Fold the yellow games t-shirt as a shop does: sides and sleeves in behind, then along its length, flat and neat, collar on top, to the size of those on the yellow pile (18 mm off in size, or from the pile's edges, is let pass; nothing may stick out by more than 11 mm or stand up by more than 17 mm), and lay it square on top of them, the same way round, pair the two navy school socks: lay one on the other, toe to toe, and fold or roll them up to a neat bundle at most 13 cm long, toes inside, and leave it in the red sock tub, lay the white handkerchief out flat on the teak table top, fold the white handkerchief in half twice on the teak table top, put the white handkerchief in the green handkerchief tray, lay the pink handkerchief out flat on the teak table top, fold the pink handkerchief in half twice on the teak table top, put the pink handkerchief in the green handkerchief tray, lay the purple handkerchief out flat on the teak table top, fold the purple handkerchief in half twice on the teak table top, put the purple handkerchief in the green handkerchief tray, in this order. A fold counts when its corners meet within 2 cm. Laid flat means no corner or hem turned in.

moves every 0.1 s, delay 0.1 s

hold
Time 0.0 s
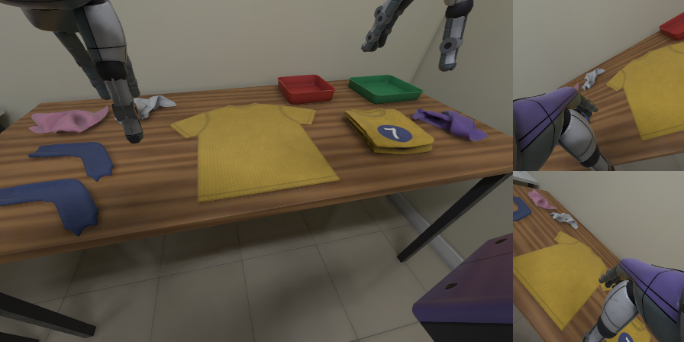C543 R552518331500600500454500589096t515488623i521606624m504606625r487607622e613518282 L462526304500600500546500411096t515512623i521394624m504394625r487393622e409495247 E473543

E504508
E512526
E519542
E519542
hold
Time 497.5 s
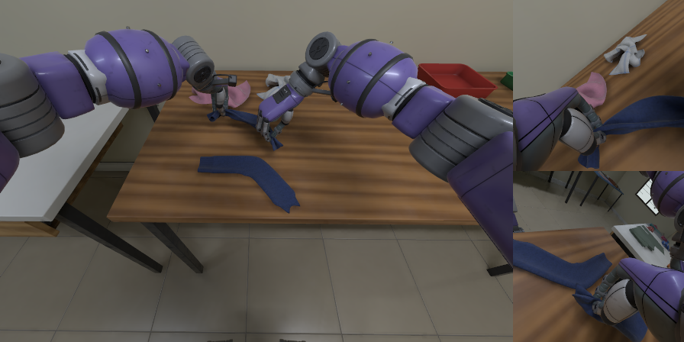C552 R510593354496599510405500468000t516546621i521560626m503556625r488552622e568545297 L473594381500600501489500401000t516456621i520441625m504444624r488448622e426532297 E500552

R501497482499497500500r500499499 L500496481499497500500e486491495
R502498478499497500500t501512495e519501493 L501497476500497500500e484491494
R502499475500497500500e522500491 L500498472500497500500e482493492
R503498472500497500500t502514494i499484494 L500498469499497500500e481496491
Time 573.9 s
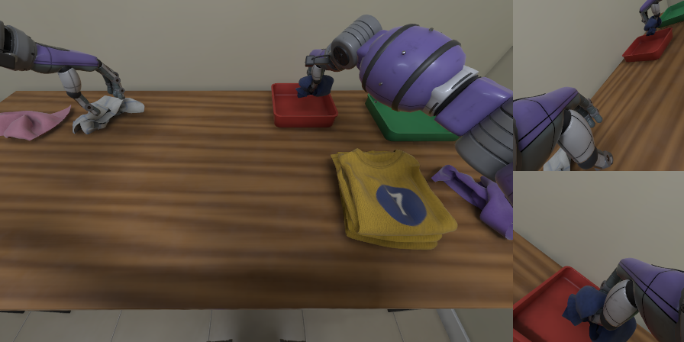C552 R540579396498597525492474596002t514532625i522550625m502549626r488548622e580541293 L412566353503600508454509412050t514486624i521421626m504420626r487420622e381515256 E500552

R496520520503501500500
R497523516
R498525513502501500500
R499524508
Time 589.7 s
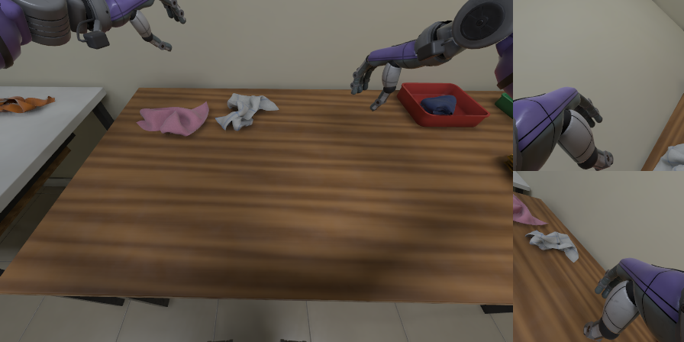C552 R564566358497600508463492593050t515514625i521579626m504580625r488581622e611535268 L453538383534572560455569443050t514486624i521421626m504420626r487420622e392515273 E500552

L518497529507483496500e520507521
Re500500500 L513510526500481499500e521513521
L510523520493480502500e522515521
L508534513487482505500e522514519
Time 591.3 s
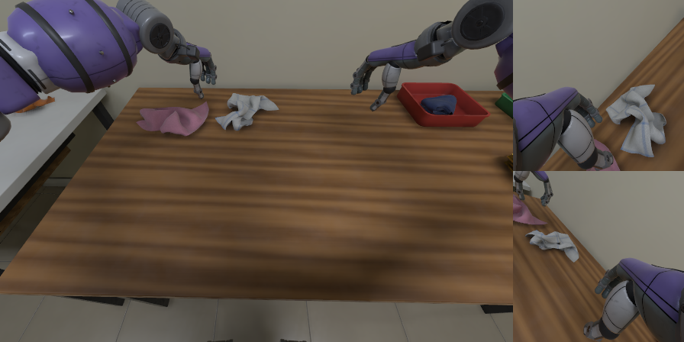C552 R564566358497600508463492593050t515514625i521579626m504580625r488581622e611535268 L463574384502599512467513406050t514486624i521421626m504420626r487420622e413530292 E500552

L501502498
hold
L500500500500500499500
hold
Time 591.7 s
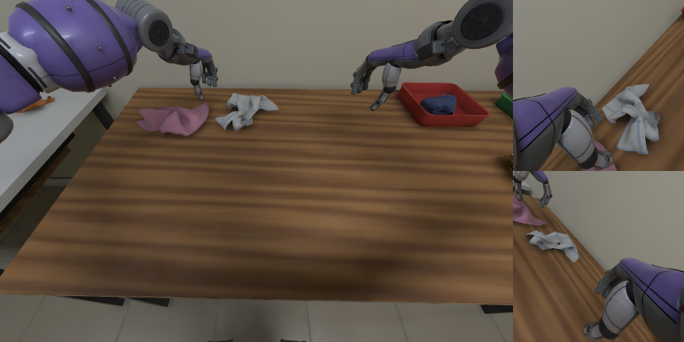C552 R564566358497600508463492593050t515514625i521579626m504580625r488581622e611535268 L464575383503599510465510407050t514486624i521421626m504420626r487420622e414530292 E500552

hold
L502508505499500501500t501498500i500501500m500501500r500502500
L506517510498500501500t501491499i499505499m500503499r500506500
L509525514497501501500t500497500i500503500r500502500
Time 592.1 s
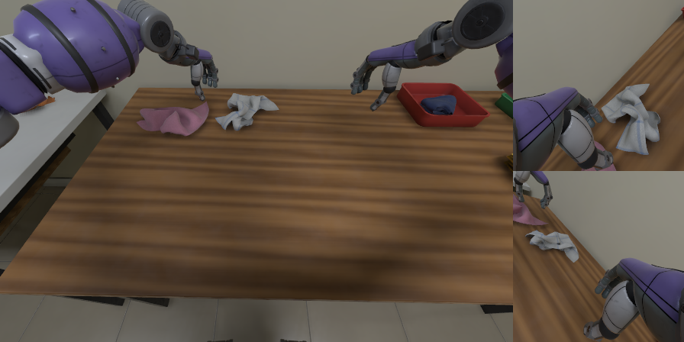C552 R564566358497600508463492593050t515514625i521579626m504580625r488581622e611535268 L464577384503600509465509407049t515485624i521421626m504421626r487421622e415531293 E500552

L509528516498501501500t500496500i500505500m500506500r500505500
L509532514497501501500t500497500i500505500r500505500
L507533511497501502500i500506500m500505500
L505533508t500496500m500504500r500503500
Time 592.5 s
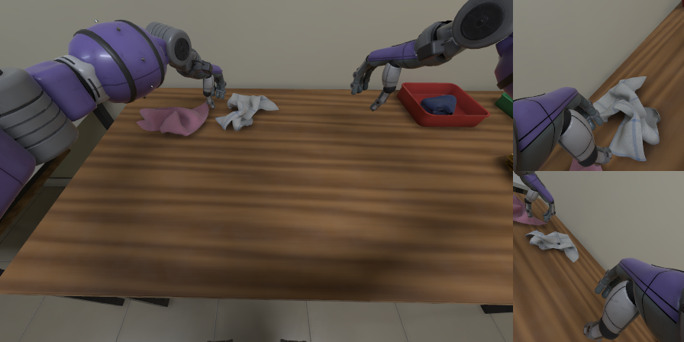C552 R564566358497600508463492593050t515514625i521579626m504580625r488581622e611535268 L468590390502600504464504407037t515479624i521428625m504427626r487428622e427537297 E500552

L504531505t500493499i500505499m500503499
L502524503t501481495i500511497m500506498r500501500
L501519501t499500500i500501500m500501500
L500510500t500506502i500496501
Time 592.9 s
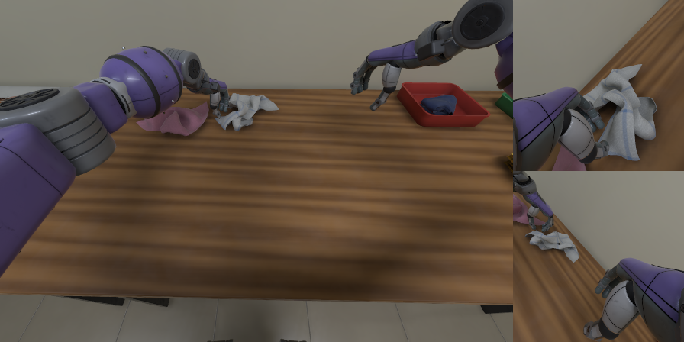C552 R564566358497600508463492593050t515514625i521579626m504580625r488581622e611535268 L469601392501600503463503407017t516466622i521437624m504432624r487430622e436543298 E500552

hold
Lt500504501
hold
L500500501
L500503501
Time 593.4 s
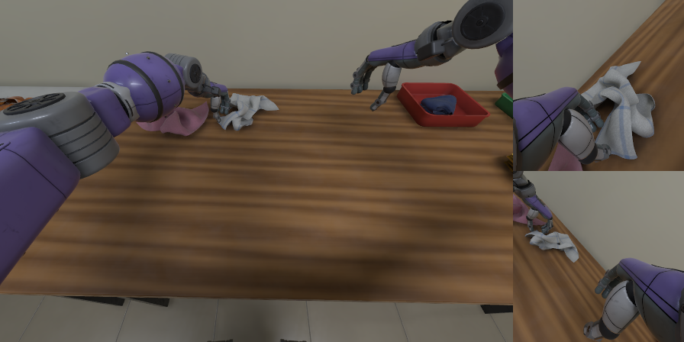C552 R564566358497600508463492593050t515514625i521579626m504580625r488581622e611535268 L469603392501600503463503407030t515476625i521431625m504431625r487430622e436544298 E500552

L501506500
L500507500
L500507500
L500507500
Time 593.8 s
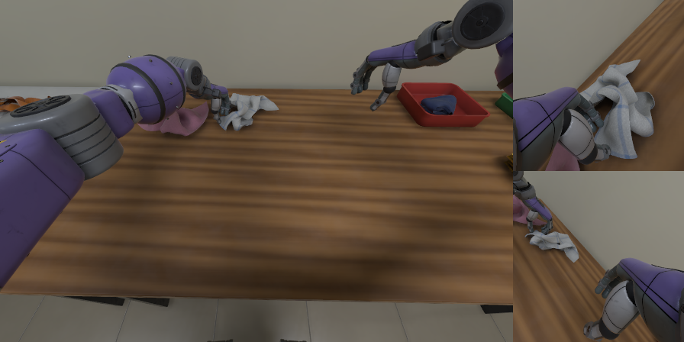C552 R564566358497600508463492593050t515514625i521579626m504580625r488581622e611535268 L469605392501600503463504407030t515476625i521431625m504431625r487430622e438545298 E500552

L500508499
hold
L500506500
L500505500
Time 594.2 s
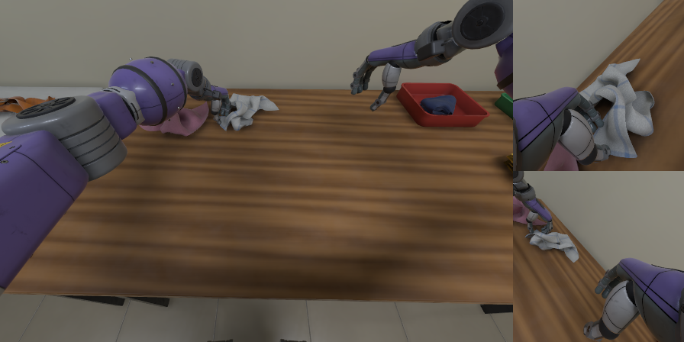C552 R564566358497600508463491593050t515514625i521579626m504580625r488581622e611535268 L469606392501600503463504407030t514476624i521431625m504431625r487430622e439546299 E500552

Lt501497500i500502500m500503500r500503500
L499504500t502492498i500504499m500502499r500506500
Lt503476493i499513497m501506498
L500503500t504464485i499519493m501510496r500504500
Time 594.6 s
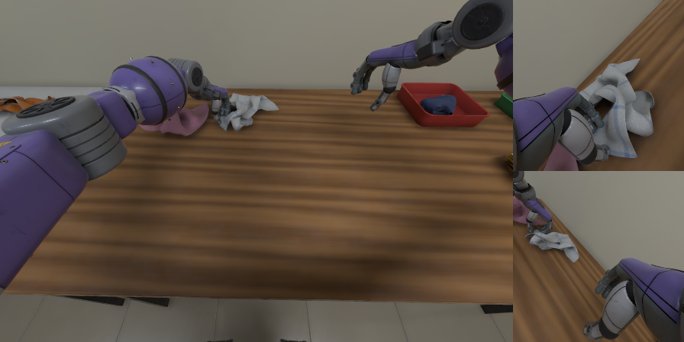C552 R564566358497600508463492593050t515514625i521579626m504580625r488581622e611535268 L469606392501600503463503407026t514474624i521433625m504433625r487433622e439546299 E500552

Lt504467485i499519493m500510497
L500501500i500515494m500509497r500503500
L500502500t503482491i500515495m500506499r500504500
Lt502486494i500513496r500505500
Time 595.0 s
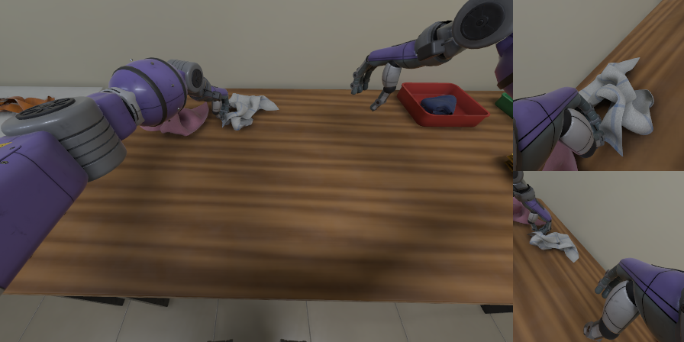C552 R564566358497600508463492593050t515514625i521579626m504580625r488581622e611535268 L469606392501600503463504407000t516454619i520441623m504441622r487437622e438546298 E500552

L500503500t501492497i499510497m500503500r500504500
Lt500497500i500507499m500501501r500503500
Lt500500501i500505499r500502500
L500504499t500501501i500504499r500502500
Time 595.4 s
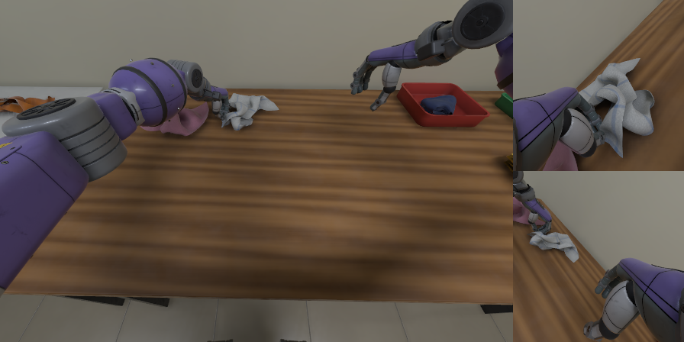C552 R564566358497600508463492593050t515514625i521579626m504580625r488581622e611535268 L469606392501600504463504407000t516455620i521441624m504442624r487442622e438546298 E500552

Lt500497500i500506499m500502500r500502500
Lt502484493i499513496m500506498
L500503499t504470483i499521491m500510496
Lt505467480i499523489m501511495r500502500
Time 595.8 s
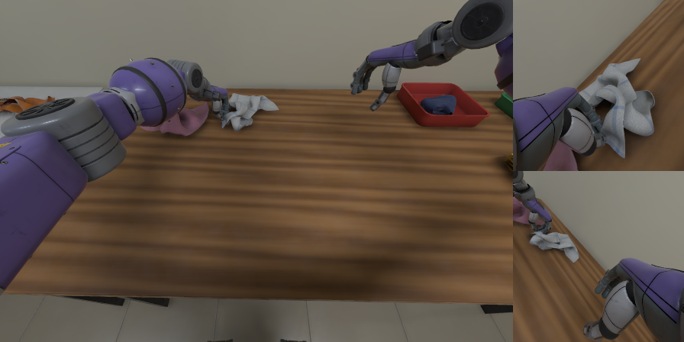C552 R564566358497600508463492593050t515514625i521579626m504580625r488581622e611535268 L469606392501600504463504407000t516457622i521443625m504443624r487445622e438546298 E500552

Lt505467479
Lt506466479i501524488m501510495r500502500
Li500525488r500502500
Li500525488
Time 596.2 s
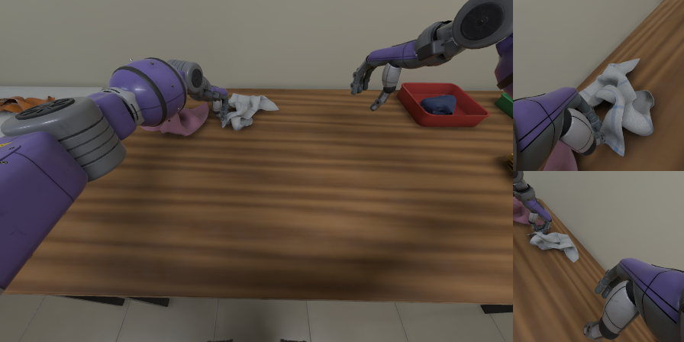C552 R564566358497600508463492593050t515514625i521579626m504580625r488581622e611535268 L469606392501600504463504407000t516456621i520443625m505445623r487446622e438546298 E500552

hold
L500504499499500500500t504466478i498526487m500510495r500501500
hold
hold
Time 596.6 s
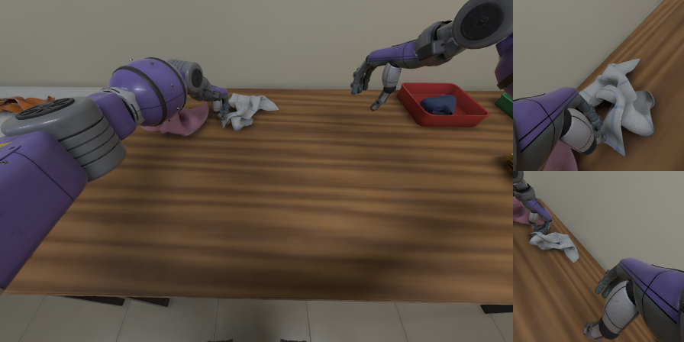C552 R564566358497600508463492593050t515514625i521579626m504580625r488581622e611535268 L470606392502600504463504407000t517455622i521442625m505447623r487448622e438546298 E500552

hold
hold
L501497499500500500500
L502490499501500500500
L504483500502501500500i499527487
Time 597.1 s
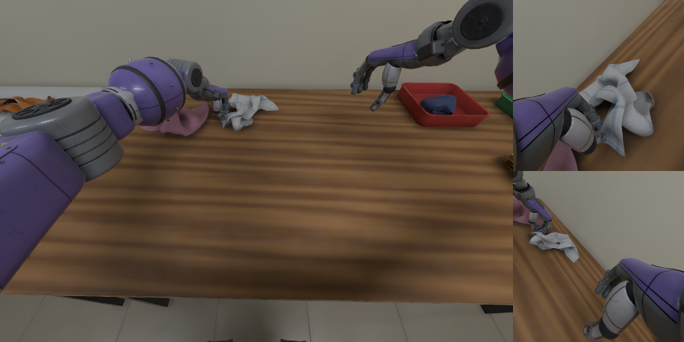C552 R564566358497600508463492593050t515514625i521579626m504580625r488581622e611535268 L470605392502600504463504407000t517455622i521442625m504447623r487449622e437546298 E500552

L504481499502501499500
L505479498502501499500r500501500
L504476498503501499500t505465478i499527487
L505474497503501498500
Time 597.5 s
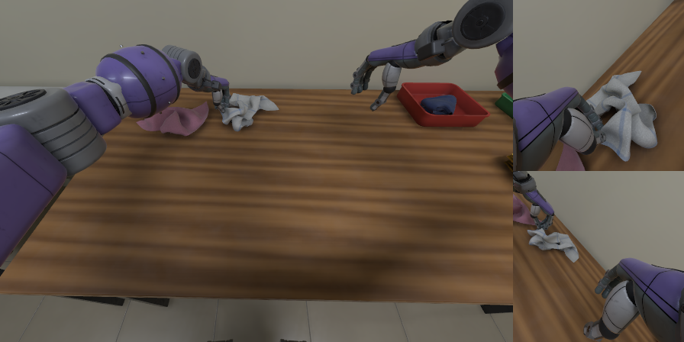C552 R564566358497600508463492593050t515514625i521579626m504580625r488581622e611535268 L472596391503600507462508408000t516456622i520442625m504447623r487449622e433543298 E500552

L505472495503501498500
L506469494504501498500
L505467493504501499500m501510495e484484497
L504465492504501498500e483482496
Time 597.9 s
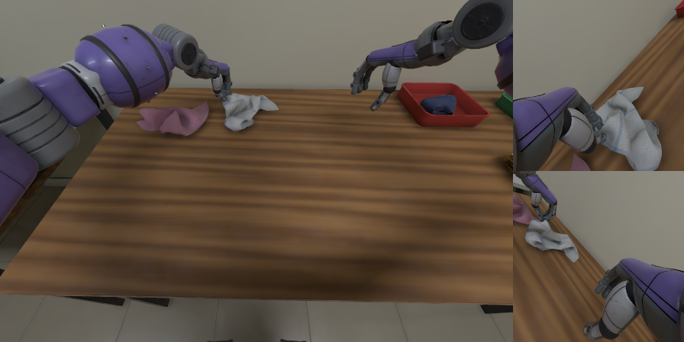C552 R564566358497600508463492593050t515514625i521579626m504580625r488581622e611535268 L474584389505599513461514409000t517455622i521442626m504447623r487449622e426539296 E500552

L503464490504502498500
L503461488504502498500
L504459486504502498500
L504458483504502497500
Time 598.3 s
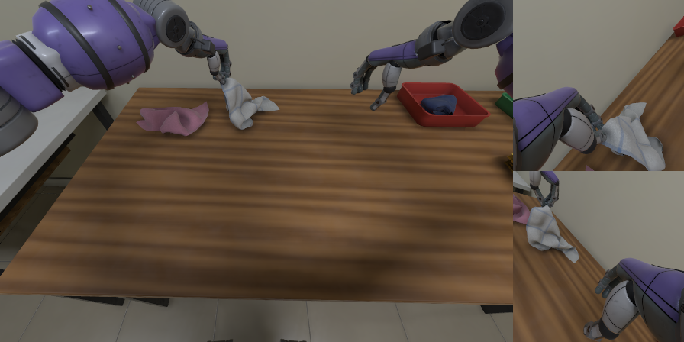C552 R564566358497600508463492593050t515514625i521579626m504580625r488581622e611535268 L476568385508598519460521411000t517455622i521442626m506447623r487449622e419532294 E500552

L504457481505502497500
L504456479505503497500e483483491
L505459479504503498500e486483491
L505461479504502498500e489485492
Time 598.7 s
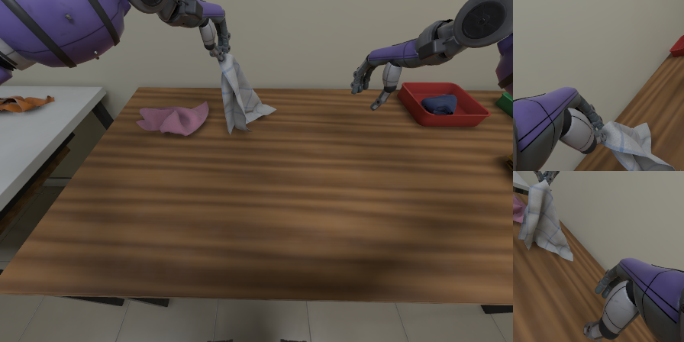C552 R564565357497600508463492593050t515514625i521579626m504580625r488581622e611535268 L478549377513596526458529414000t517455622i521442626m506447623r487449622e411525290 E500552

L504463480504502497500e488487491
L503467480504502498500
L503470481503502498500i498528486
L503468481504503498500
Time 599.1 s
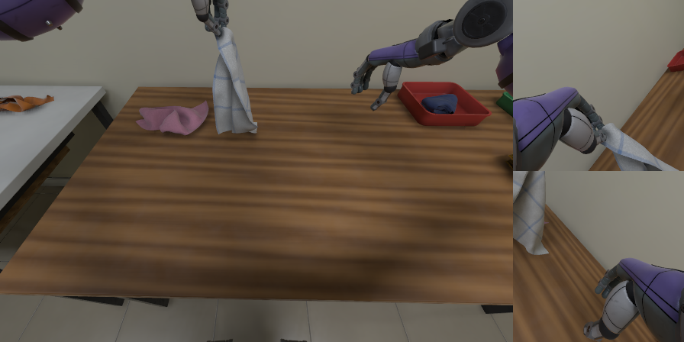C552 R564565357497600508463492593050t515514625i521579626m504580625r488581622e611535268 L480533368516593532456536417000t517455622i521442626m506447623r487449622e406519287 E500552

L501473481503503498500
L501475482503502498500
L501477484502502498500
L500480484502502499500
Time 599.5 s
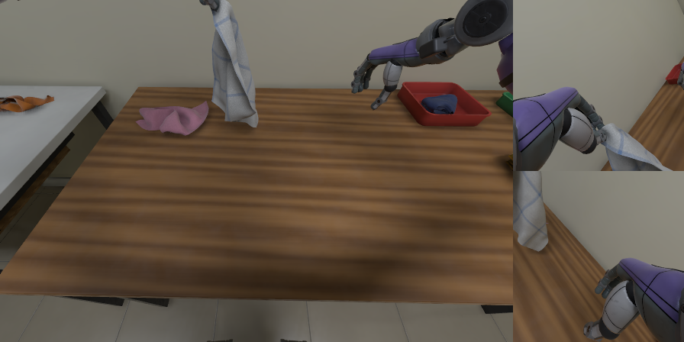C552 R564565357497600508463492593050t515514625i521579626m504580625r488581622e611535268 L480521361520591536455541421000t517455622i521442626m506447623r487449622e403516284 E500552

L500482485502501499500
L500484487502501498500
L500487488502501498500e494492493
L500488489502501499500e495493494
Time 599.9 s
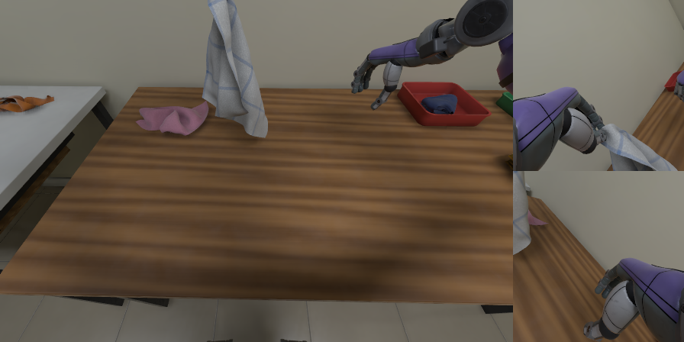C552 R564565357497600508463492593050t515514625i521579626m504580625r488581622e611535268 L480514355523590538454545423000t517455622i521442626m506447623r487449622e401514281 E500552

L500490491
L500496495500501500500
hold
hold
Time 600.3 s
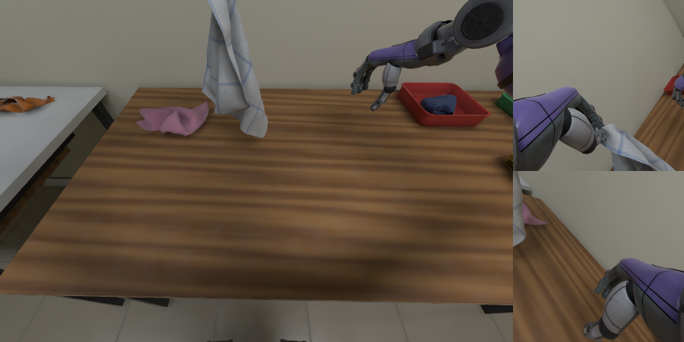C552 R564566357497600508463492593050t515514625i521579626m504580625r488581622e611535268 L480511352524589539453546424000t517455622i521442626m506447623r487449622e399512280 E500552

hold
hold
hold
hold
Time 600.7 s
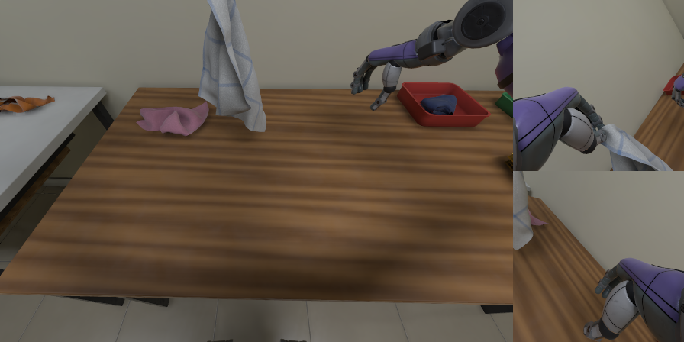C552 R564566357497600508463492593050t515514625i521579626m504580625r488581622e611535268 L480511352524589539453546424000t517455622i521442626m506447623r487449622e399512280 E500552

hold
hold
hold
hold
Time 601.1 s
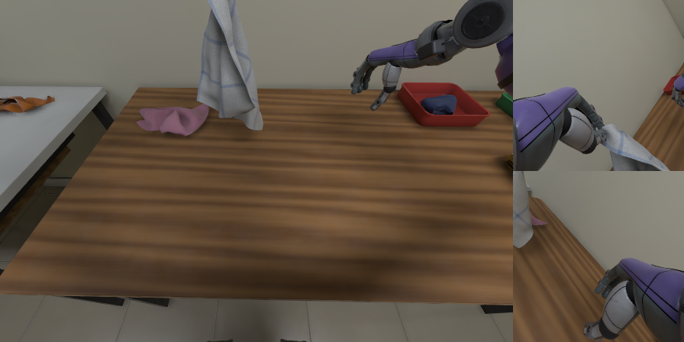C552 R564566357497600508463492593050t515514625i521579626m504580625r488581622e611535268 L480511352524589539453546424000t517455622i521442626m506447623r487449622e399512280 E500552

hold
hold
hold
hold
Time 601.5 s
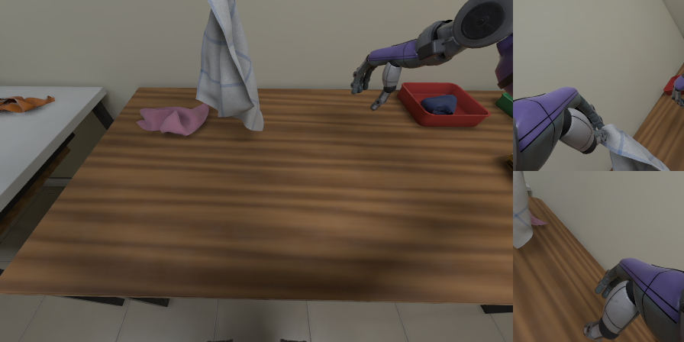C552 R564566357497600508463492593050t515514625i521579626m504580625r488581622e611535268 L480511352524589539453546424000t517455622i521442626m506447623r487449622e399512280 E500552

hold
hold
hold
hold
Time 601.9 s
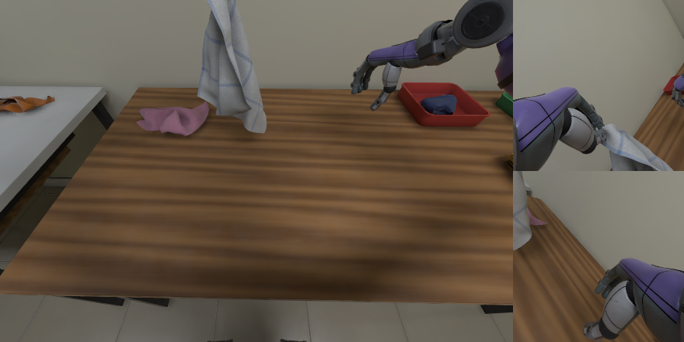C552 R564566357497600508463492593050t515514625i521579626m504580625r488581622e611535268 L480511352524589539453546424000t517455622i521442626m506447623r487449622e399512280 E500552

hold
hold
hold
hold
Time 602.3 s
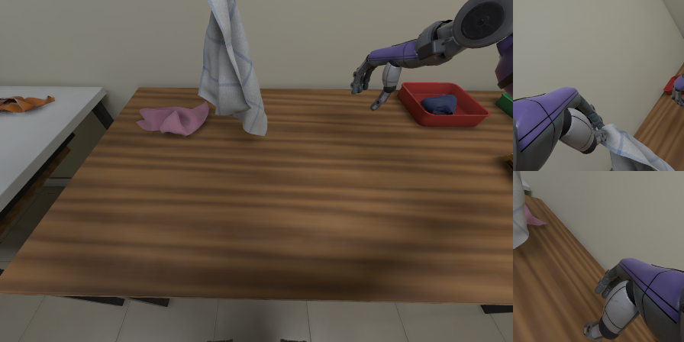C552 R564566357497600508463492593050t515514625i521579626m504580625r488581622e611535268 L480511352524589539453546424000t517455622i521442626m506447623r487449622e399512280 E500552

hold
hold
hold
hold
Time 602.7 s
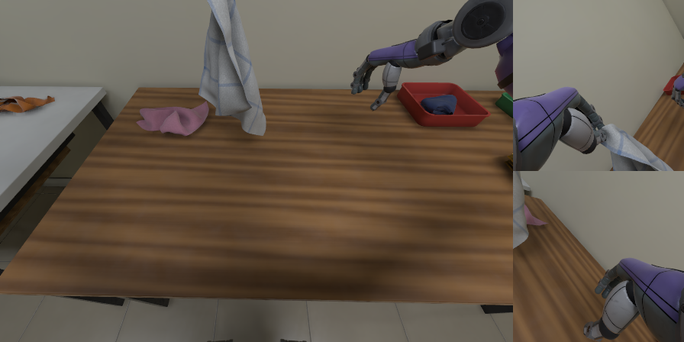C552 R564566357497600508463492593050t515514625i521579626m504580625r488581622e611535268 L480511352524589539453546424000t517455622i521442626m506447623r487449622e399512280 E500552

hold
hold
hold
hold
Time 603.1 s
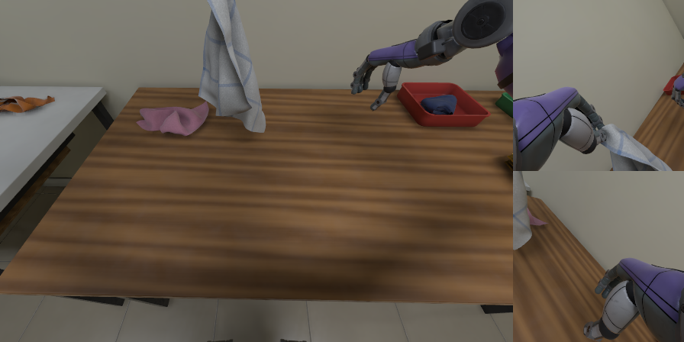C552 R564566357497600508463492593050t515514625i521579626m504580625r488581622e611535268 L480511352524589539453546424000t517455622i521442626m506447623r487449622e399512280 E500552

hold
hold
hold
hold
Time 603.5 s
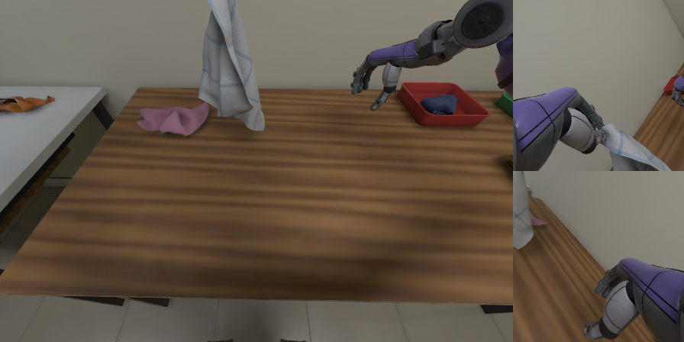C552 R564566357497600508463492593050t515514625i521579626m504580625r488581622e611535268 L480511352524589539453546424000t517455622i521442626m506447623r487449622e399512280 E500552

hold
hold
hold
hold
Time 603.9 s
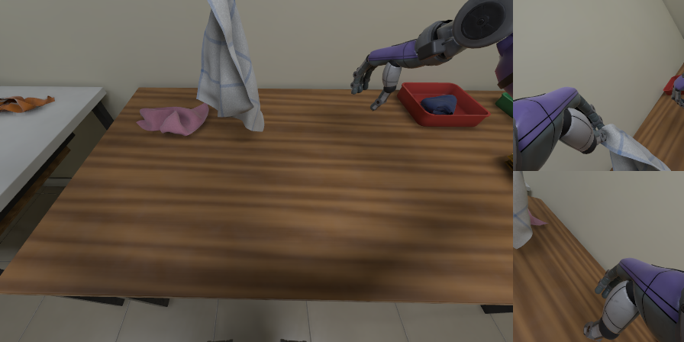C552 R564566357497600508463492593050t515514625i521579626m504580625r488581622e611535268 L480511352524589539453546424000t517455622i521442626m506447623r487449622e399512280 E500552

hold
hold
hold
hold
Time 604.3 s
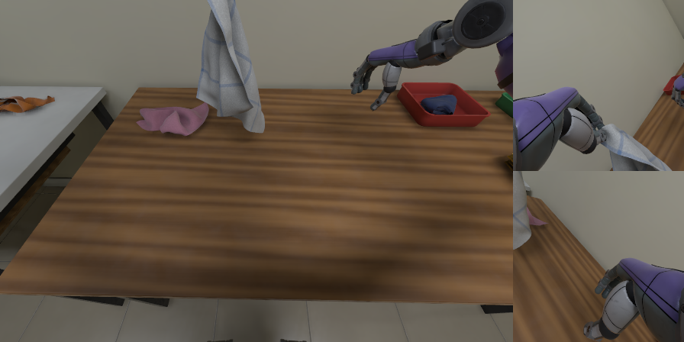C552 R564566357497600508463492593050t515514625i521579626m504580625r488581622e611535268 L480511352524589539453546424000t517455622i521442626m506447623r487449622e399512280 E500552

hold
hold
hold
hold
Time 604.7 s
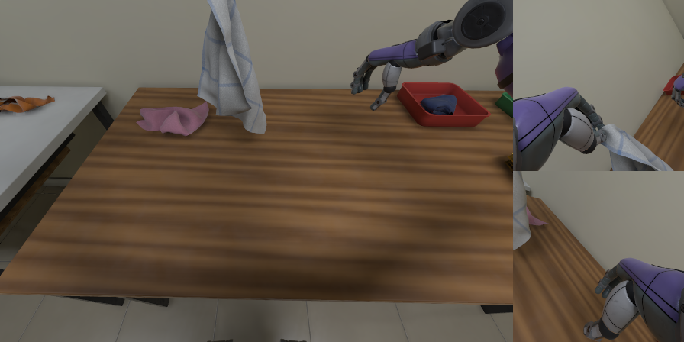C552 R564566357497600508463492593050t515514625i521579626m504580625r488581622e611535268 L480511352524589539453546424000t517455622i521442626m506447623r487449622e399512280 E500552

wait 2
R496499498499501503500
R492498497499502507500m500499500r500499500
R490498496499503509500
R489498495499503510500t500501500i500499500
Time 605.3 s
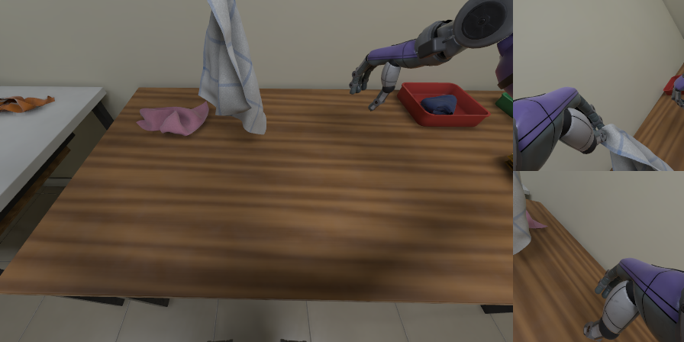C552 R562565357493599507465491593050t515514625i521579626m504579625r488580622e611535268 L480511352524589539453546424000t517455622i521442626m506447623r487449622e399512280 E500552

R488498494498504511500
R487498494498504512500r500499500
R485498494498504513500
R484498494497504514500i500499500
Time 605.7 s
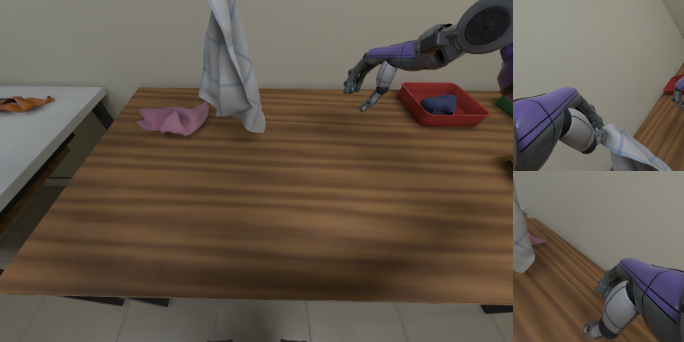C552 R556564354477597506472488595048t515515625i521578626m504579625r488580622e612537266 L480511352524589539453546424000t517455622i521442626m506447623r487449622e399512280 E500552

R483497493497505515500m500499500
R482497492498505515500t500501500r500499499
R482498492498505515500
R481498492497505516500
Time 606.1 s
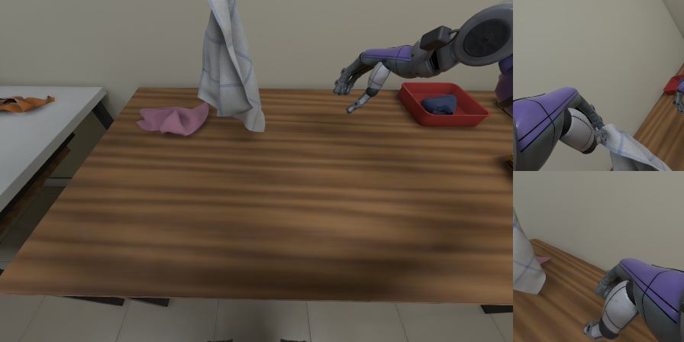C552 R548563351458590505481486597047t515515625i521578626m504578625r488579622e613539264 L480511352524589539453546424000t517455622i521442626m506447623r487449622e399512280 E500552

R480497492497505517500
R480498492497506517500t500501500i500499500r500499500e503503493
R480498491497506517500m500499500
R481498491497505516500
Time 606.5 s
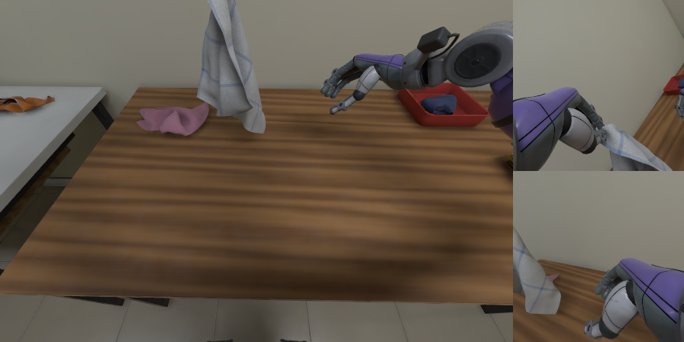C552 R539561348437578505493487599046t515516625i521577626m504578625r488578621e614541261 L480512352524589539453546424000t517455622i521442626m506447623r487449622e399512280 E500552

R481499492497505516500t500501500m500499500 L500500500
R481499492498505516500i500499500
R482499492498505515500m500499500
R483498492498505514500t500501500r500499500
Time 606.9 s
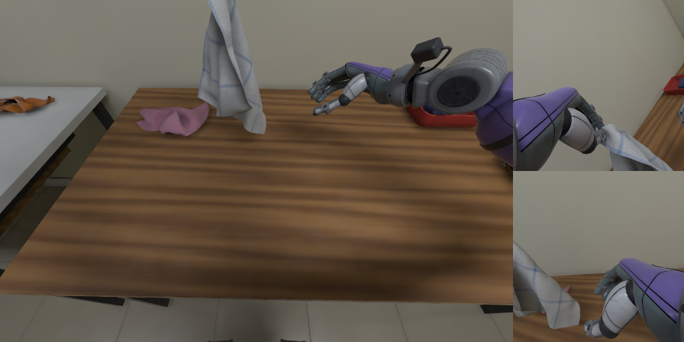C552 R530560345421561508503491600045t515517625i521576626m504577625r488577621e615544259 L480512352524589539453546424000t517455622i521442626m506447623r487449622e399512280 E500552

R483498493498504514500
R484499493498504513500i500499500
R486499494498504512500
R487499495498504511500
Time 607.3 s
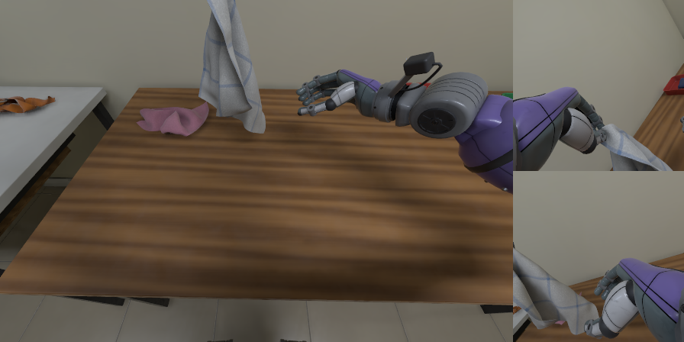C552 R523559342411545512511495599043t515518625i521576626m504576625r488576621e614549257 L480512352524589539453546424000t517455622i521442626m506447623r487449622e399512280 E500552

R488500495498503509500
R490500496499502507500
R494500498500501504500e498506500
R498500499500501502500
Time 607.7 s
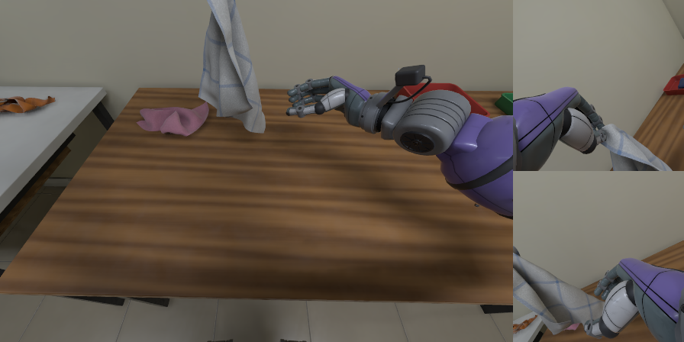C552 R518558340407533515516499599043t515518625i521575626m504576625r488576621e612556257 L480512352524589539453546424000t517455622i521442626m506447623r487449622e399512280 E500552

hold
hold
R496498500t500501500i500499500r500499500
R491497500500499500500t500502500m500498500r500498500
